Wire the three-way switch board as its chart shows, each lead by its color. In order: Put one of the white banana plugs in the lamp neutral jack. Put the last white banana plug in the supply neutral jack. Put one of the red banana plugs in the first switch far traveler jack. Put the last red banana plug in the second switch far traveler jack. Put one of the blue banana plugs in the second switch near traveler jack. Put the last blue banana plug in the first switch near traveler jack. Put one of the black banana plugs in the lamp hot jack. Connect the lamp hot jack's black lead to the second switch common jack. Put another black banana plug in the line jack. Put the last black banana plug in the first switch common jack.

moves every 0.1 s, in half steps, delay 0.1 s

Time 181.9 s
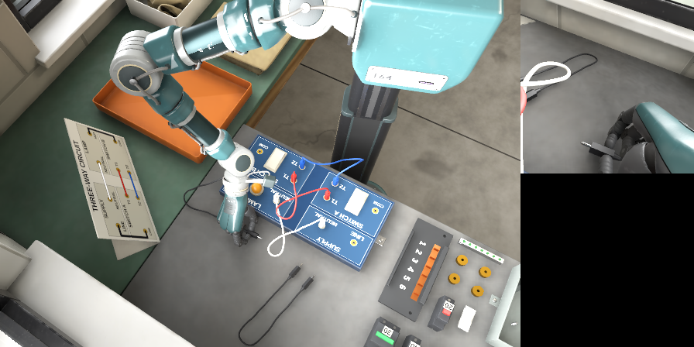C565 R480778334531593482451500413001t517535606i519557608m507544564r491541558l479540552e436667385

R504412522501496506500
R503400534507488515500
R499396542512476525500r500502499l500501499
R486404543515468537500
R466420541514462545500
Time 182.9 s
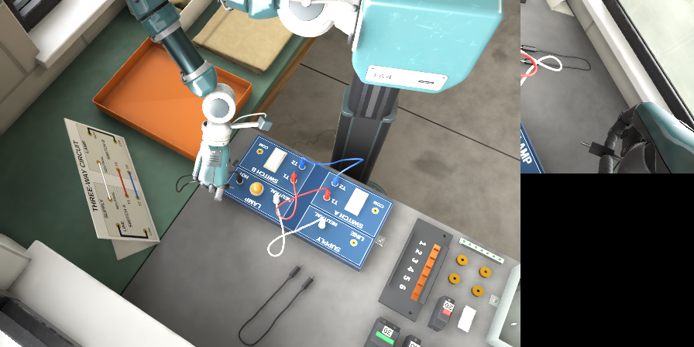C565 R461741354480598500494499400001t517535606i519557608m507545563r490543556l478542550e436632417

R475486606496464548500e528456546
R509492615494464546500e506474500
R548498602490464543500e474520448
R582502579488464543500e452588406
R602508549484464545500e451658388
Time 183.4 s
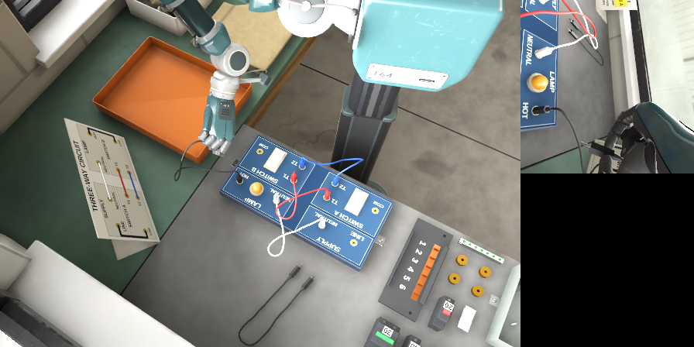C565 R460737380445582484526498404001t517535606i519557608m507545563r490543556l478542550e440624422

R608514523482464545500e480696406
R602522508480464543500e515692443
R583532511476464542500e535656485
R554544521473466540500e541616511
R529560533473468536500e542586528
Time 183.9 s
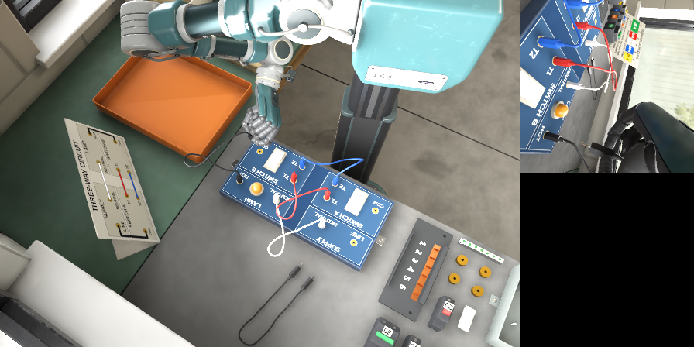C565 R483741384431552451557498418001t517535606i519557608m507545563r490543556l478542550e437666404

R513568535480474526500e539564533
R506568529489486515500e533544533
R505562516t504520487e526532526
R503550506
R502534502
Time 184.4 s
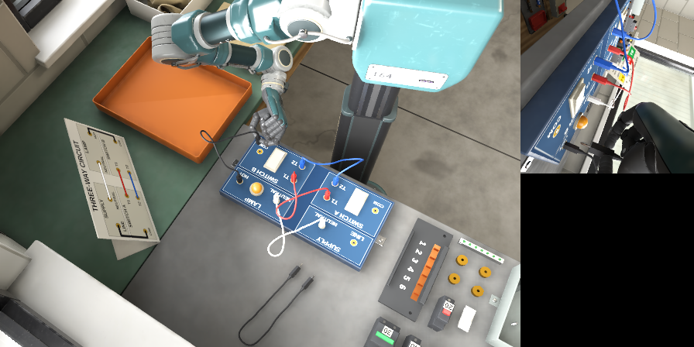C565 R485756391432534435569499428001t518535606i519557608m507545563r490543556l478542550e447682412

R502516500
hold
R502500498t502516491i503484490
Rt501512494i502488493m500501499r500501499
Rt501508496i502491495
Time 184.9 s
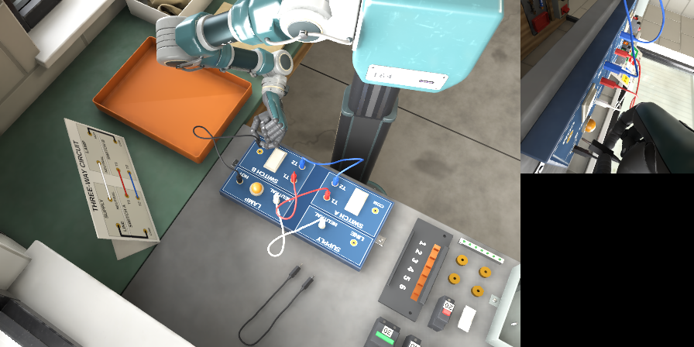C565 R485759391432534435569499428001t520535606i518557608m507545563r490543556l478542550e449685412

Ri502491495
hold
R502498496
hold
hold
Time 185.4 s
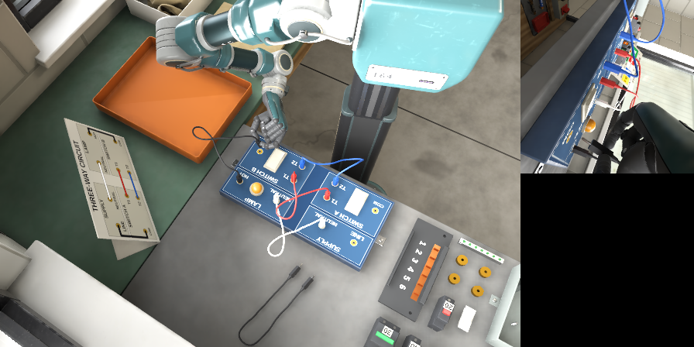C565 R485759391432535435569499428002t520534606i519557608m507546562r490544555l478542550e449685412

R500500498
hold
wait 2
R504502498497500510500e507504511
R504504498494500520500e514510521
R506506499494500526500e520514526
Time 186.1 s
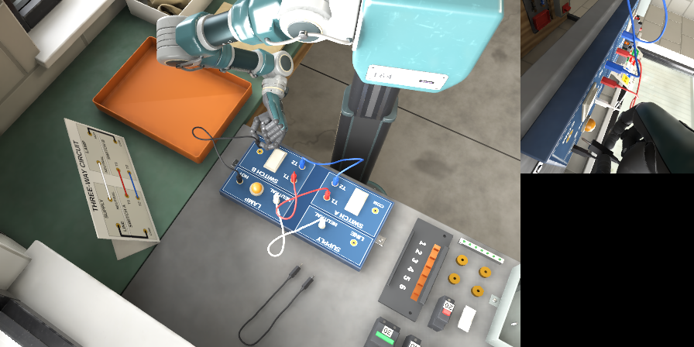C565 R485759390431531434569501428002t520534606i519557608m507546562r490544555l478542550e449685413

R504506498494500524500e520514524
R502510498497500516500
R502514498
R500510498500500502500
hold
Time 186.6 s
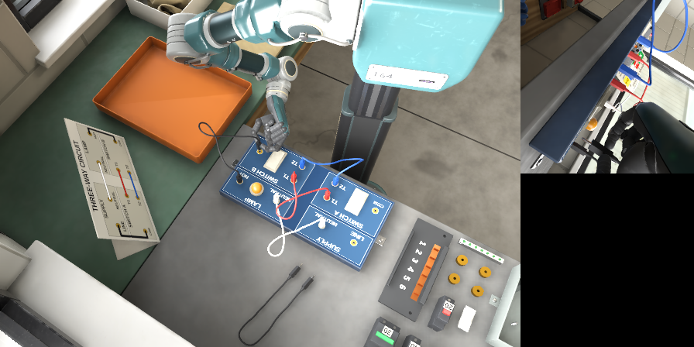C565 R486761391428519433569508428002t520534606i519557608m507546562r490544555l478542550e453688417

hold
hold
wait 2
R504500498
R504502498
R504506498t499509496m500500501r500499500
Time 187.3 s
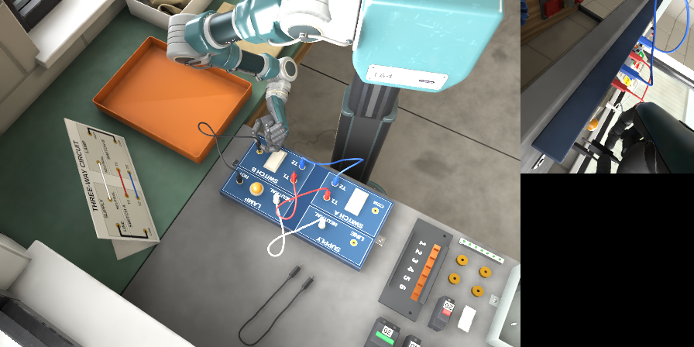C565 R486761391428519433569508428002t520534606i519557608m507546562r490544555l478542550e453689417

R502508498
R502510498
R502510498
R502510500
R502512500
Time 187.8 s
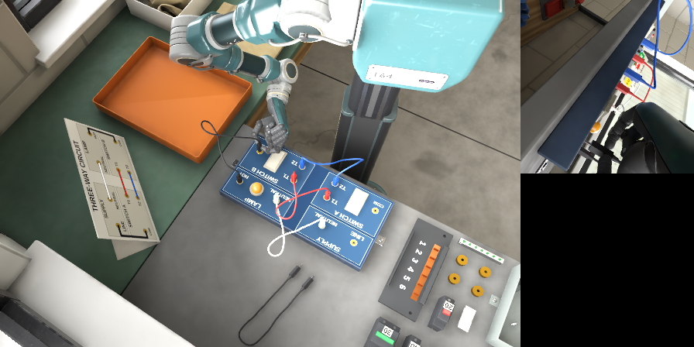C565 R486763390428519433569508428002t519534606i519557608m507546563r490543555l478542550e455690417

R502514500t501510495i501490494
R500514500t502512494i502488492
R500514500t502514492i503486491
R500514500t503516491i503484489
R500516500t503518489i503482487
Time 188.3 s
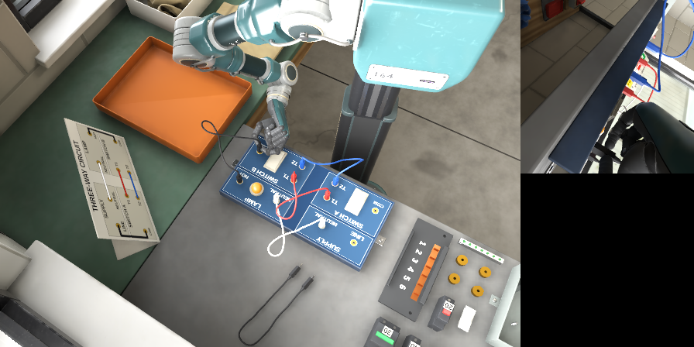C565 R486766391428518433569508428002t517534606i519557608m507546563r490543555l478542550e456692418

R500514500t504520488i504481486
R500512500
hold
R500508500t504520487
hold
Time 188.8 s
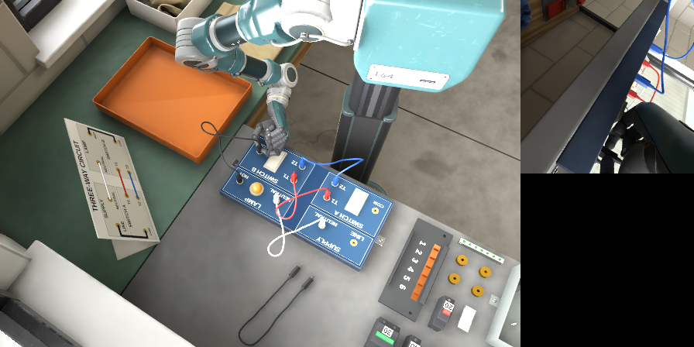C565 R486768391428518433568507427002t515535606i518557608m507546563r490543555l478542550e457692418

hold
R502502498
R502498496
R502496496
R502494496t503515491i503485490
Rt501506497i501494497
